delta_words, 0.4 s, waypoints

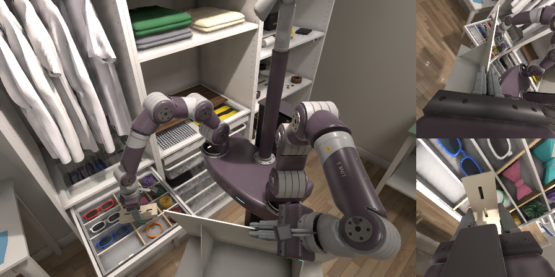R -320 854 588, -1 100 1, -20 -1 98, 55. L 91 498 288, -63 65 42, 18 -41 90, 7. Base. Camera 959, -2 63 78, 100 4 0

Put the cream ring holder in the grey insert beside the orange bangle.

R left 51 down 22 near 119 ccw 27 close 10 L up 1 tipaway 0 close 7 B500500500
